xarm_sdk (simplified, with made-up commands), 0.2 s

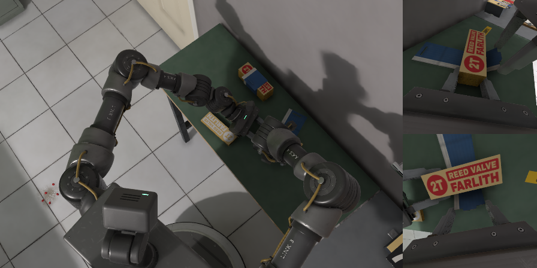R 528 -24 49, 9 1 -100, 16 -99 0, 70. L 581 41 19, 14 -84 -52, -99 -17 0, 45. Base. Camera 123 -219 1400, 22 29 -93, 65 -76 -9
right.set_servo_cartesian([528.0, -24.5, 49.2, 179.8, -5.1, 9.5])
right.set_gripper_position(539)
left.set_servo_cartesian([581.4, 40.9, 19.5, -179.8, -58.5, -80.5])
left.set_gripper_position(347)
base.move(0.0, 0.0, 0.0)

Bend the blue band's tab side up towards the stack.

right.set_servo_cartesian([537.1, -23.3, 54.1, 180.0, -14.6, 9.5])
right.set_gripper_position(505)
left.set_servo_cartesian([581.6, 40.9, 17.5, -180.1, -58.3, -80.3])
left.set_gripper_position(300)
base.move(0.2, 0.0, 0.0)
